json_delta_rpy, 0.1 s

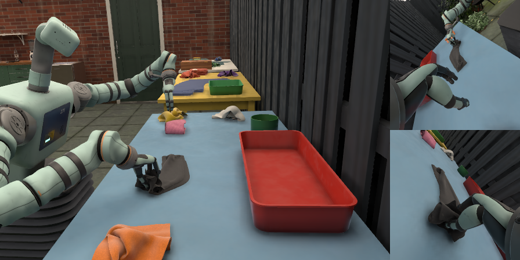R 510 -191 25, 15 16 -98, 67 71 22, 4, tips 12 26 106, 18 42 105, 3 43 107. L 511 253 152, 0 0 -100, -21 98 0, 50, tips 13 -8 105, 18 -71 105, 3 -71 105. Base. Camera 700 -1008 425, -6 96 -29, 100 5 -4

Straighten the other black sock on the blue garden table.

{"right": {"position": {"x": 0.0, "y": 0.6, "z": 1.6}, "rotation": {"roll": -0.8, "pitch": 0.7, "yaw": 0.5}, "grip": 0.00}}
